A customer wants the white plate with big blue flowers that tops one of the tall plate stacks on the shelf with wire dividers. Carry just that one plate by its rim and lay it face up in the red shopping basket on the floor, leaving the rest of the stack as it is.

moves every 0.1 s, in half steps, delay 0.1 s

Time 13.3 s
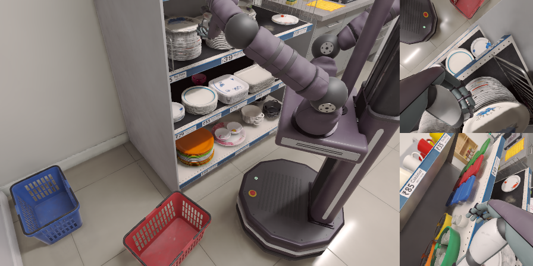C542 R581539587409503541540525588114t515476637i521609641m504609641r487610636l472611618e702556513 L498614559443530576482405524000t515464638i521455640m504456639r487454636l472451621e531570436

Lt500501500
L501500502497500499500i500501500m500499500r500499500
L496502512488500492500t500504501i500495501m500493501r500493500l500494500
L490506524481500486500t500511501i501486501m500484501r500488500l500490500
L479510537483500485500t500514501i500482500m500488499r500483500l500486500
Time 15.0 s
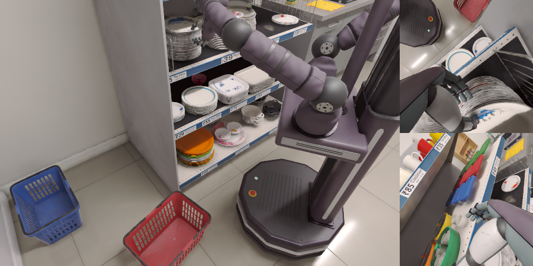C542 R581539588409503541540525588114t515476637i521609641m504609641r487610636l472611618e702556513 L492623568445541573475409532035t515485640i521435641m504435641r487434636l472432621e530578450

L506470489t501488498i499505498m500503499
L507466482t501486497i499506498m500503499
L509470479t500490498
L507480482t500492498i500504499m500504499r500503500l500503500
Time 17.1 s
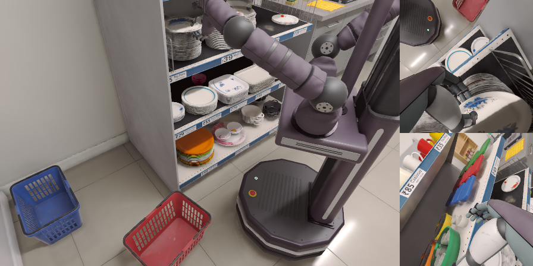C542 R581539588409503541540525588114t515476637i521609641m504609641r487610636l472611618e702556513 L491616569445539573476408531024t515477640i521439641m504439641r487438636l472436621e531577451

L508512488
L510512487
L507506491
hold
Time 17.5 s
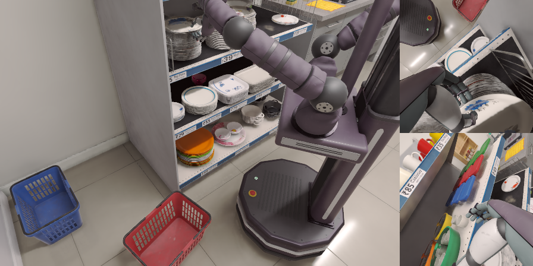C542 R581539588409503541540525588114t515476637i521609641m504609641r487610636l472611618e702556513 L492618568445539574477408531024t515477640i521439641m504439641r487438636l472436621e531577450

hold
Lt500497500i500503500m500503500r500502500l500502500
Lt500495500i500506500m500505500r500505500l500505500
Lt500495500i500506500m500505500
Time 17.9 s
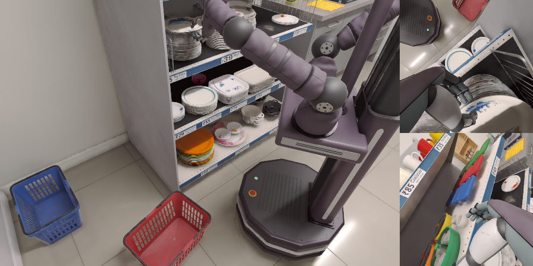C542 R581539588409503541540525588114t515476637i521609641m504609641r487610636l472611618e702556513 L492618568444539574477408531018t515475640i521442641m504441641r487441636l472438621e531577450

Lt500496500i500506500m500505500r500505500l500505500
Lt500496500i500506500m500505500r500505500l500505500
Lt500496500i500506500m500505500r500505500l500505500
Lt500496500i500506499m500505500r500505500l500505500
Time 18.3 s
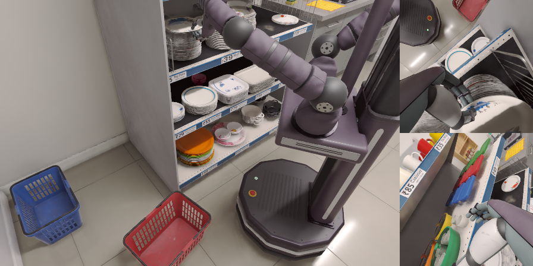C542 R581539588409503541540525588114t515476637i521609641m504609641r487610636l472611618e702556513 L492618568444539573477408531006t515470640i521449641m504448641r487447636l472445621e531577450

Lt500496500i500501499m500505500r500505500l500505500
Lt500499500i500502499m500501500r500507500l500507500
L502494495t500496499i500504499m500500499
L503488492t501491497i500507498m500502498
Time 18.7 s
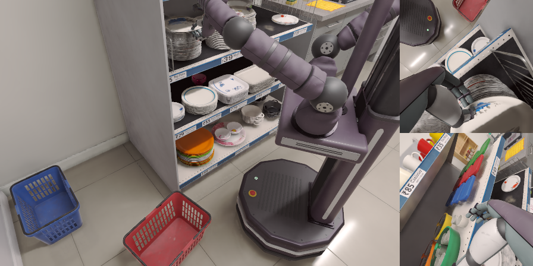C542 R581539588409503541540525588114t515476637i521609641m504609641r487610636l472611618e702556513 L492618568445539573477408531003t515468640i521451641m504450641r487454636l472453621e531577450

L507482486503500501500t501487496i499508497m500503498
L513476479506500504500r501503498
L521478472509500505500t501487496i499509496m500503499r501504498l500501500
L525480468509500507500t501488496
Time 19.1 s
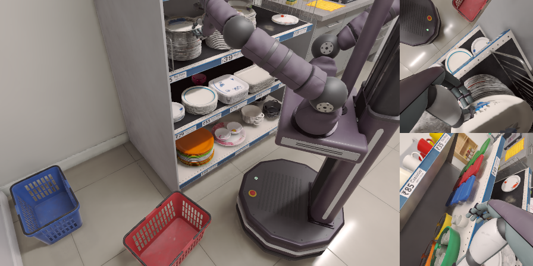C542 R581539588409503541540525588114t515476637i521609641m504609641r487610636l472611618e702556513 L493615566444537574478407529000t515466639i521453641m504452640r487454636l472454621e531574446

L527490465509500507500l500501500
L527498465509500507500
L521502472509500505500
hold
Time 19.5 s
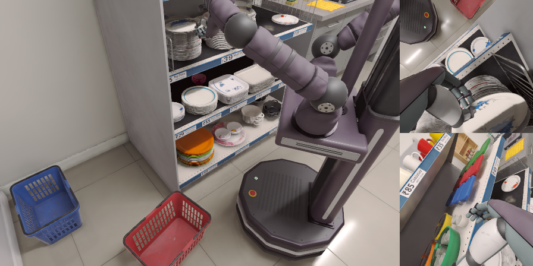C542 R581539588409503541540525588114t515476637i521609641m504609641r487610636l472611618e702556513 L497614561443531576482405524000t515466639i522453641m504453640r487455636l472455621e531571439

hold
hold
hold
Li499506498
L501500497501500502500t500495499i499503499m500501500r500501499
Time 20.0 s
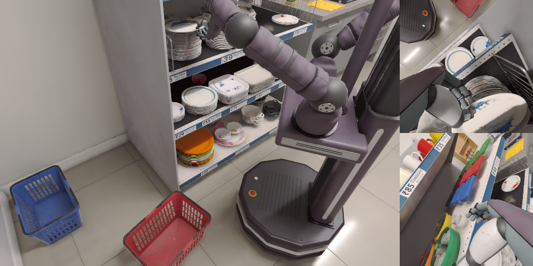C542 R581539588409503541540525588114t515476637i521609641m504609641r487610636l472611618e702556513 L497614560443529576482404523000t515467639i522453641m504453640r487455636l472455621e531570437

L497500503t500501500i500499500m500499500r500499500
L492502508503500503500t500503500i500497500m500497500r500497500l500497500
L488504514506500504500t500504500i500495500m500495500r500496500l500495500
L487506514507500506500t500508500i500488500m500491500r501491499l500489500
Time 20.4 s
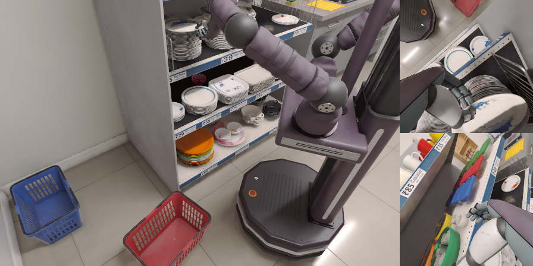C542 R581539588409503541540525588114t515476637i521609641m504609641r487610636l472611618e702556513 L497615561442528577483404523003t515469639i522451641m504451640r487452636l472453620e531571438

L489506511507500506500t500505500i500491500r501491499
Li500495500m500495501r500492500l500493500
Ll500494500
Lt500493500i500505500m500504501r500504501l500505500
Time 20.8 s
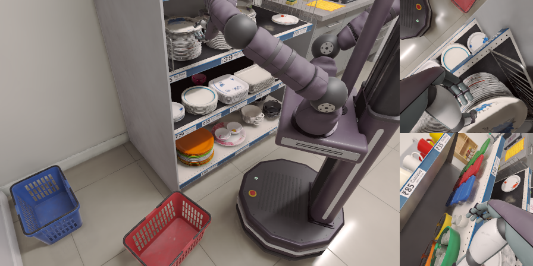C542 R581539588409503541540525588114t515476637i521609641m504609641r487610636l472611618e702556513 L495615563442524577486403520018t515475639i521441641m504442640r487442636l472441621e531572439

Lt500494500r500504500l500505500
Lt500495500i500506500m500505500r500505500l500505500
Lt500496500i500506500m500506500r500505500l500505500
Lt500496500i500506500m500506500r500505500l500505500
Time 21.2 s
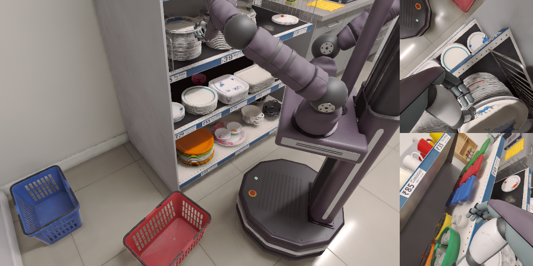C542 R581539588409503541540525588114t515476637i521609641m504609641r487610636l472611618e702556513 L495616563441524577486403519004t515468639i522448641m504448641r487448636l472447621e531572439

Lt500496500i499506500m500506500r500505500
L503496497t500496500r500504500
L504486494507500506500t500499500i500502499m500501499
L507474491515500511500t500495498i500504498m500502499
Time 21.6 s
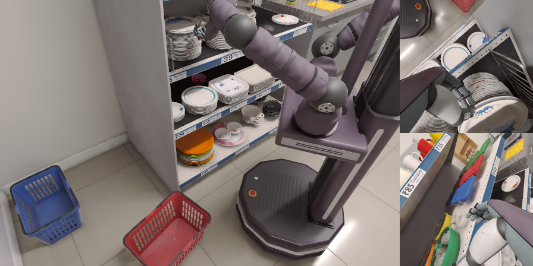C542 R581539588409503541540525588114t515476637i521609641m504609641r487610636l472611618e702556513 L495615563441524577486403519000t515465640i521453641m504454641r487453636l472451621e531572439

L511462485522500517500t501489497i499507497m500503499
L516456480525500518500m500503499e512470456
L521458474520500516500t500497500i499503499m500501500
L524466468513500510500i500503499
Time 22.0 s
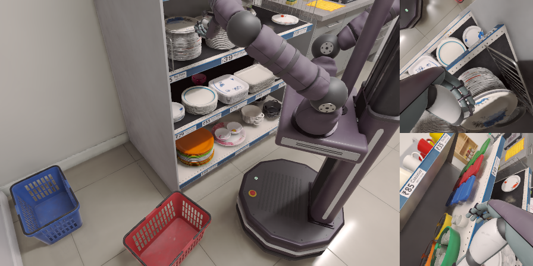C542 R581539588409503541540525588114t515476637i521609641m504609641r487610636l472611618e702556513 L496609561440510579494401508000t515462639i521453641m504455640r487454636l472451621e532568434

L520476474t501498499m501500500
hold
hold
Lt500496499
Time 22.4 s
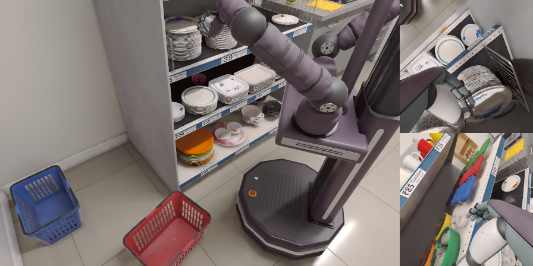C542 R581539587409503541540525588114t515476637i521609641m504609641r487610636l472611618e702556512 L499605557440505580497400504000t515463639i522453641m505455641r487454636l472451621e534564429

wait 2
L497504503497500497500t501500500i499500499m499497500r500497500l500497501
L493510509493500494500t500513501i501487501m499484502r500490500l500487502
L490516513490500491500t500527501i502471502m499469503r500478501l500474501
L489518515487500490500t500530500i500471500m500478500r500475500l500473499
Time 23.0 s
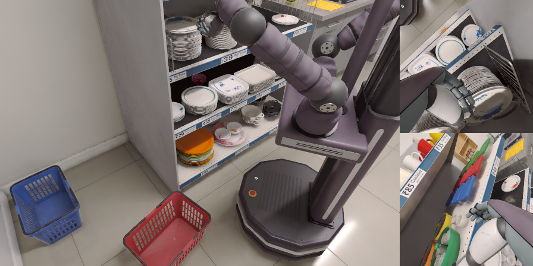C542 R581539587409503541540525588114t515476637i521609641m504609641r487610636l472611618e702556512 L498607558440508579495400507011t515471640i522445642m504444642r487446636l472442622e533566430

L489518515487500490500m501483498
L489518515487500490500t500508499r500489499l500491499
L489518515487500490500m500495499r500493500
L491518515487502490500
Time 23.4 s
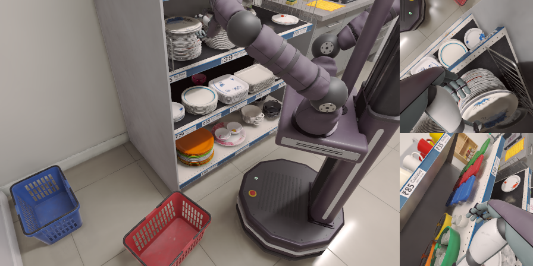C542 R581539587409503541540525588114t515476637i521609641m504609641r487610636l472611618e702556512 L496610561440516579490401513058t515495640i521421641m504422641r487424636l472419621e532568434

L491518515487500490500
L489518515488500492500
L489518515488500492500
L488518514487500490500
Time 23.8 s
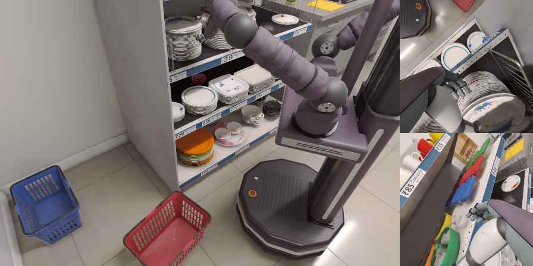C542 R581539587409503541540525588114t515476637i521609641m504609641r487610636l472611618e702556512 L495614564442526577485403521059t515495640i521421641m504421640r487420636l472417621e531572441

L488518514487500490500
L489518515487500490500
L489518515487500490500
L490518517487500490500
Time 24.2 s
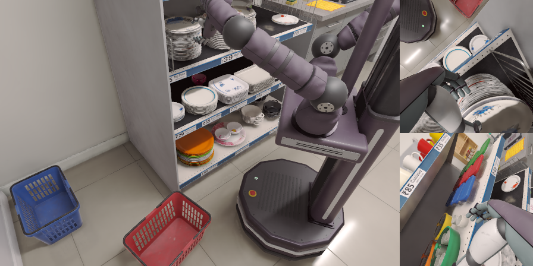C542 R581539588409503541540525588114t515476637i521609641m504609641r487610636l472611618e702556512 L493617566443533575480406527059t515495640i521421641m504421640r487420636l472417621e530575445

L489518515487500490500
L489518515490500491500
L487522516493500494500
L487526516
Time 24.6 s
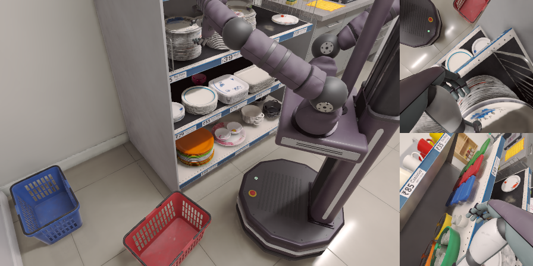C542 R581539588409503541540525588114t515476637i521609641m504609641r487610636l472611618e702556512 L491621569446542572475409534059t515495640i521421641m504421640r487420636l472417621e531579453

L490528513
L495528504
L504518494500500500500
L511506485t500499500i500501499r500503500l500502500
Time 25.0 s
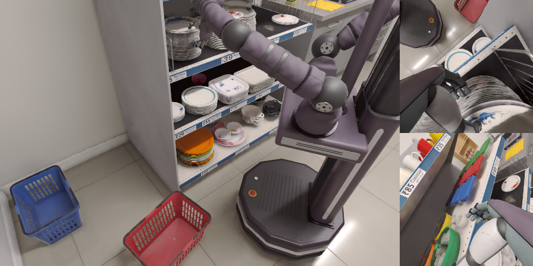C542 R581539588409503541540525588114t515476637i521609641m504609641r487610636l472611618e702556512 L489625571446544572474410535059t515495640i521421641m504421640r487420636l472417621e530581455

L513498479501500502500t500494500i500503499m500501500r500507500l500507500
L517494478503500501500t500491499i500505499m500502499
L517492478503500503500t500488499i499505499m500503499
L517490478503500503500t500493500i500502500m500501500
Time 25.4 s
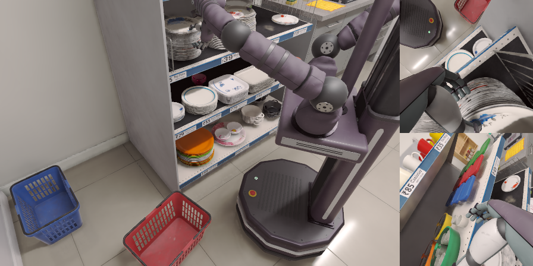C542 R581539588409503541540525588114t515476637i521609641m504609641r487610636l472611618e702556512 L491626569446543572474410534057t515495640i521424640m504422640r487426636l472423621e530580452

L517488478504500505500t500492500i500501500m500501500
L517486478506500504500t500496500i500499500m500500501
L519484477506500504500t501494500i500501500m500501500
L516486476
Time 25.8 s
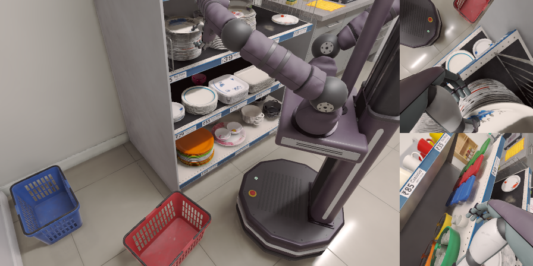C542 R581539588409503541540525588114t515476637i521609641m504609641r487610636l472611618e702556513 L494624566445539573476408532048t515488639i521426640m504423640r487426636l472424621e529577446

L512488482503500503500t500492499i500505500m500504499r500504500l500503500
Lt500492499i500506500m500505500r500505500l500505500
Lt500493499m500505500r500505500l500505500
Lt500493499i500504499m500505500r500504500l500505500
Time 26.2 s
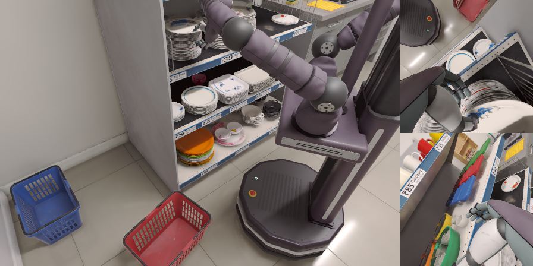C542 R581539588409503541540525588114t515476637i521609641m504609641r487610636l472611618e702556513 L495622563444537574478407530039t515483639i521431640m504427640r487430636l472427621e530575444

Lt500503501i500498501m500502501r500499500l500499500
Lt500505501r500497500
hold
hold
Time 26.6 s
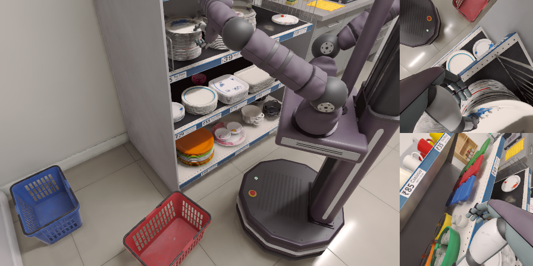C542 R581539588409503541540525588114t515476637i521609641m504609641r487610636l472611618e702556512 L495622563444537574478407530040t515486640i521431640m504431641r487431636l472429621e530575444

L499494498503500501500t500499500i500501500m500501500r500502500l500502500
L499492498t500494499i500503499m500502499r500505500l500504500
L498490501505500502500t500489499i500505499m500503499
L498490501506500504500r500505500l500504500
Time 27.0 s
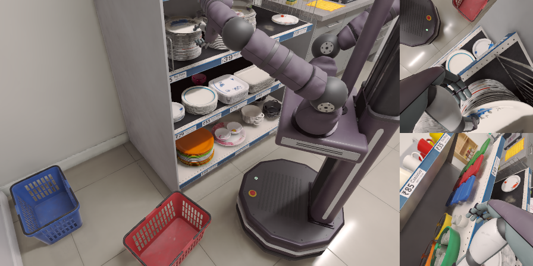C542 R581539588409503541540525588114t515476637i521609641m504609641r487610636l472611618e702556512 L495622563444536574478407529034t515482639i521434640m504432640r487434636l472431621e530575443

L500492500506500504500t501490498i500504499m500502499
L500492500506500504500t501495499i500501500m500501500
L500494500t501494499i500502500m500501500
L500492500506500504500t500499500i499500500
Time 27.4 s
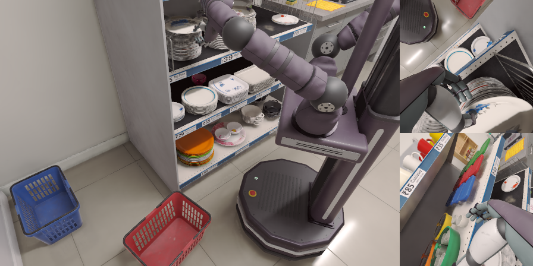C542 R581539588409503541540525588114t515476637i521609641m504609641r487610636l472611618e702556512 L495620564443533575480406526025t516476639i521437640m504434640r487437636l472434621e530574442

L500492500t500496499i500501499
L500492500506500504500t500500499i500499500
L500494500506500504500t500497499i500501500
L500494500506500504500t500493499i500505500m500505500r500502500l500503500
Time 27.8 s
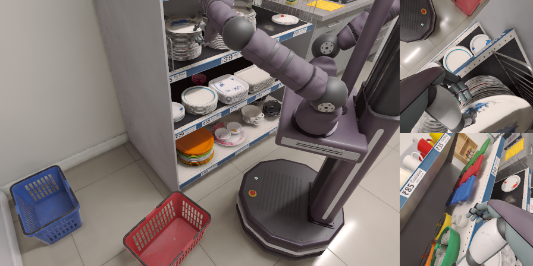C542 R581539588409503541540525588114t515476637i521609641m504609641r487610636l472611618e702556512 L494620564443530576482404523023t516474638i521437639m504435640r487437636l472434621e530574442

L500494500504500505500r500504500l500505500
L501496497504500505500t500494499i500505499m500505499r500505500l500505500
L501496497t500495499i500504499m500504499r500505500l500505500
L501498497t500495500i500504500r500504500
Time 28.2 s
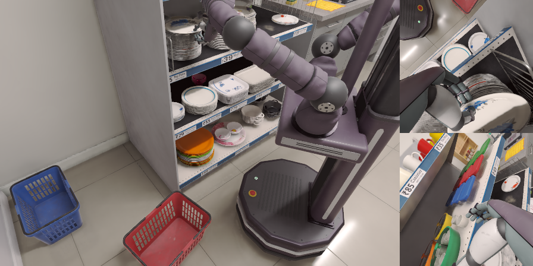C542 R581539588409503541540525588114t515476637i521609641m504609641r487610636l472611618e702556512 L494619564442526577484404521010t516468637i521444638m504441639r487442636l472440621e530573441

Lt500495499i500503500m500502500l500503500
Lt500495499i500503500m500503500r500503500l500503500
Lt500495499i500503500r500503500l500503500
Lt501495499m500503500
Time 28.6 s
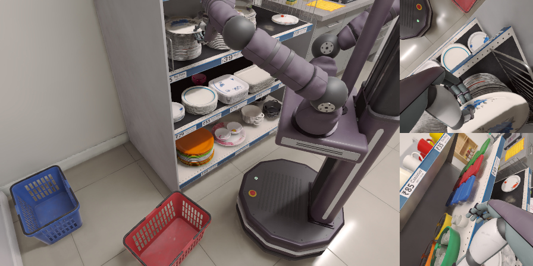C542 R581539588409503541540525588114t515476637i521609641m504609641r487610636l472611618e702556512 L494619564442526577484403521005t515466637i521448639m504444639r487446636l472444621e530573441

Lt501494498i500503499m500502500r500502500l500502500
Lt501493498m500502500r500502500l500502500
Lm500502500
hold
Li500503499r500501500l500501500
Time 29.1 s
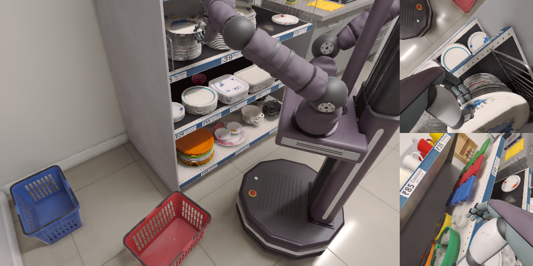C542 R581539587409503541540525588114t515476637i521609641m504609641r487610636l472611618e702556512 L494619564442526577484403521002t516465638i521449639m504448639r487450636l472447621e530573441

Lm500501500
Lt500493498
Lr500501500
Lt500492498i499503499l500501500
Lm500501500
Li499504499
Lm500502500
Lt501492498i500504499r500501500
Ll500501500
Lt501491498i500504499
Lm500502499
L499496498506500504500t501489496i500505498
L501492497515500511500t501488496
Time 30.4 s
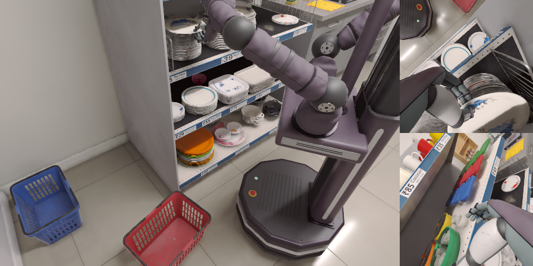C542 R581539587409503541540525588114t515476637i521609641m504609641r487610636l472611618e702556512 L494619564442526577484403521001t515465638i521449639m504449640r487451636l472449621e530573441

L497492503525500518500t501487496i499506498m500503499r500503499l500501500
L491496510529500523500t501488496
L488498518526500520500
L487498521519500514500r501504498
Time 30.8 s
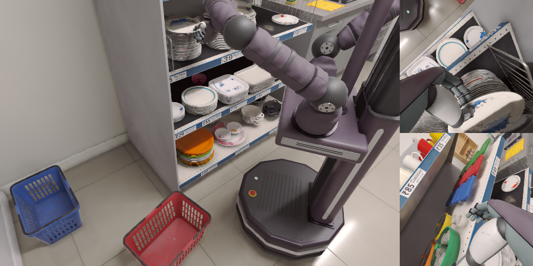C542 R581539587409503541540525588114t515476637i521609641m504609641r487610636l472611618e702556512 L493618566440511579493401509001t515465638i520449640m504448640r487451637l472450621e530572438

L492492516
L496482506
L507466491
L520448474
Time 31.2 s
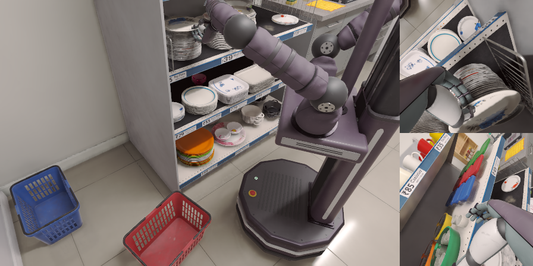C542 R581539588409503541540525588114t515476637i521609641m504609641r487610636l472611618e702556512 L491616568440504580498400504002t516465639i520449640m504448640r487453636l472450621e531571439

L533442456i500508497m501505498r500501500e515466453
L545444438499500498500
L544458440
L530472459
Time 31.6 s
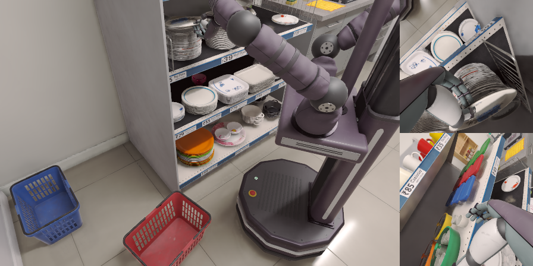C542 R581539588409503541540525588114t515476637i521609641m504609641r487610636l472611618e702556513 L496608561440505580497400504003t516466639i521449640m504447640r487454636l472450621e533565431

hold
hold
hold
hold
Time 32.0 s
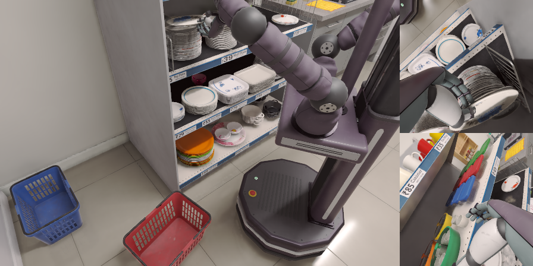C542 R581539588409503541540525588114t515476637i521609641m504609641r487610636l472611618e702556513 L499606558440506580496400504004t516467639i521449640m505447640r487454636l472450621e534564429

L490514513501502502500
L481530527498502501500
L473544539495502498500
L471544545491500493500
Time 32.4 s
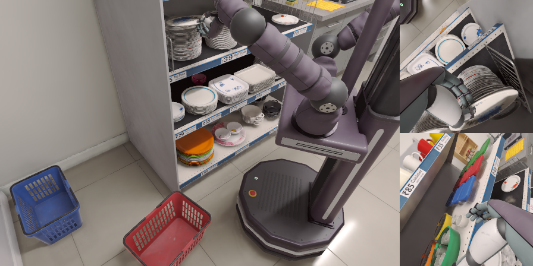C542 R581539587409503541540525588114t515476637i521609641m504609641r487610636l472611618e702556513 L497609561440506580496400505004t516467639i521449640m505447640r487454636l472450621e533567433

L473538539484500487500
L476528536478500483500
L480518526472500479500t500486496r501502499l500501500
L484508520468500476500
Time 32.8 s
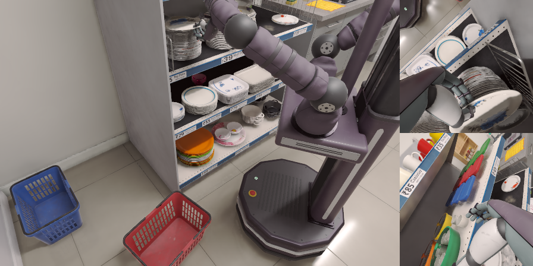C542 R581539588409503541540525588114t515476637i521609641m504609641r487610636l472611618e702556513 L493616567441518579489402515001t516465638i521450640m505448640r487453636l472450621e530574442

L491500515466500475500
L495494509468500475500
L501490502474500480500
L504486494484500487500
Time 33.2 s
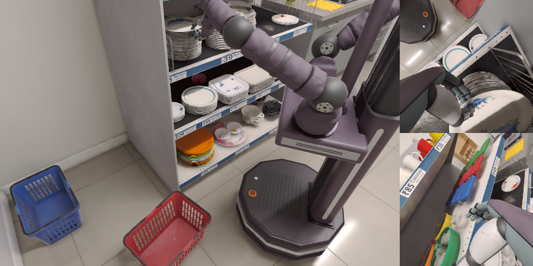C542 R581539588409503541540525588114t515476637i521609641m504609641r487610636l472611618e702556513 L491617569445540573476408532000t516463638i521450640m505449640r488452636l472451621e532577453

L511480485
L520470474
L530466459503500501500
L536466450506500504500i499508497m500504498
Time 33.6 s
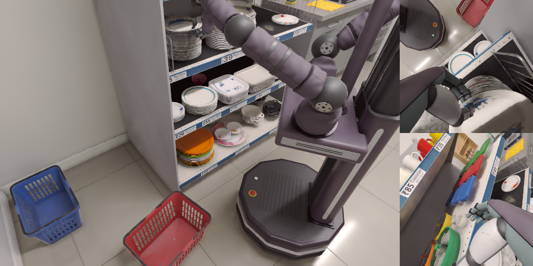C542 R581539588409503541540525588114t515476637i521609641m504609641r487610636l472611618e702556513 L493615567447546571473411537000t516463638i521450640m505449640r488452636l472451621e532575451

L530474459
L520484474
hold
hold
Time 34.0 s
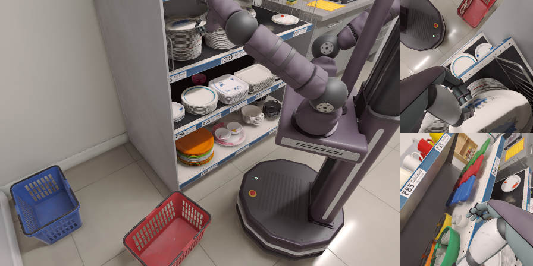C542 R581539587409503541540525588114t515476637i521609641m504609641r487610636l472611618e702556513 L497611562446543572474410535000t516463639i521450640m504449640r488452636l472451621e532571445

hold
hold
L497504503512498508500
L491512510525498518500
L488520514534498525500
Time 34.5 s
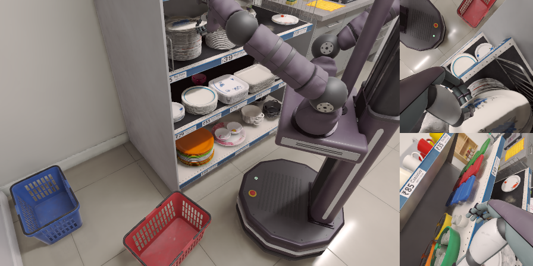C542 R581539588409503541540525588114t515476637i521609641m504609641r487610636l472611618e702556513 L497611562445540573476409532000t516464639i521450640m504449640r488452636l472451621e532571444

L487522514540500529500
L488522514541500530500
L490520513541502530500e497496473
L494520511541502530500e501494482
